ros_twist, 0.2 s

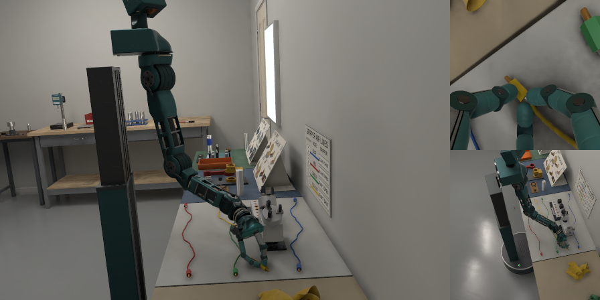R 381 -362 17, 22 -53 -82, -32 75 -57, 10, tips 0 -18 152, 10 5 149, -9 5 149. Base. Camera 158 -1512 646, 10 97 -20, 99 -12 -6

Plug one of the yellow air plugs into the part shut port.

twist: {linear: {x: -0.007, y: -0.001, z: 0.054}, angular: {x: 0.00, y: 0.00, z: 0.00}}
gripper: {position: 0.000}
thumb: {thumb_x: 0.000, thumb_y: 0.000, thumb_z: 0.000}
index: {index_x: 0.000, index_y: 0.000, index_z: 0.000}
middle: {middle_x: 0.000, middle_y: 0.000, middle_z: 0.000}
cmd_vel: {linear: {x: 0.000, y: 0.000}, angular: {z: 0.00}}
